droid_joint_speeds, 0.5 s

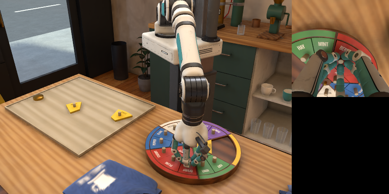R joints -63 69 48 0 63 132, 384 647 49, 0 0 -100, 37 -93 0, 17, tips 0 -16 146, 16 -5 147, 10 14 146, -10 13 146, -16 -5 147. Torso joints 758. Base. Camera 803 1179 637, -40 -79 -47, -88 47 -3

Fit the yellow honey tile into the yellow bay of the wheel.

[0.10, -0.33, 0.46, 0.00, -0.13, -0.10, 0.84, 0.000, -0.008, 0.001, 0.008, -0.002, 0.000, 0.004, 0.007, 0.000, -0.003, 0.006, 0.002, -0.008, -0.004, 0.000, 0.000, 0.000, 0.000, 0.000]
